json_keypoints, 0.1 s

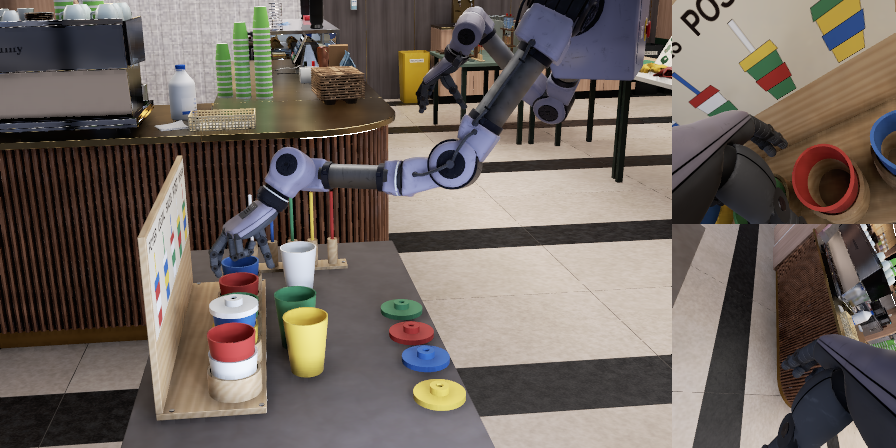R 421 -300 335, -12 -29 -95, 99 -8 -10, 96, tips 15 -12 123, 26 105 124, 5 106 125, -16 106 122, -40 102 103. L 594 464 122, 0 0 -100, -72 -69 0, 93, tips 15 7 125, 25 -101 126, 5 -101 125, -11 -40 66, -27 -38 59. Base. Camera -201 1726 670, 40 -86 -30, -91 -42 -2
{"right": {"points": [435.6, -265.6, 449.1, 363.1, -294.9, 341.1, 478.1, -304.7, 328.9], "thumb": [15.0, -12.0, 123.1], "index": [25.9, 105.4, 124.4], "middle": [5.0, 106.3, 125.3], "ring": [-16.1, 106.2, 121.7], "little": [-39.7, 102.0, 103.2]}, "left": {"points": [593.9, 464.1, 241.7, 553.6, 425.6, 121.4, 635.2, 503.3, 122.0], "thumb": [14.5, 7.1, 124.5], "index": [25.4, -100.6, 125.6], "middle": [5.0, -100.6, 125.3], "ring": [-11.3, -40.0, 65.8], "little": [-27.1, -37.7, 59.3]}, "base": [0.0, 0.0, 0.000]}

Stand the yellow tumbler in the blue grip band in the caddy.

{"right": {"points": [435.5, -265.1, 449.2, 363.1, -294.4, 341.2, 478.0, -304.3, 329.1]}, "left": {"points": [559.3, 488.1, 264.7, 521.7, 445.8, 144.9, 596.8, 529.4, 144.5], "thumb": [14.6, 7.1, 124.6], "index": [25.7, -100.0, 125.7], "middle": [5.0, -100.8, 125.3], "ring": [-11.4, -39.8, 65.8], "little": [-27.1, -37.7, 59.4]}, "base": [0.0, -0.1, 0.000]}
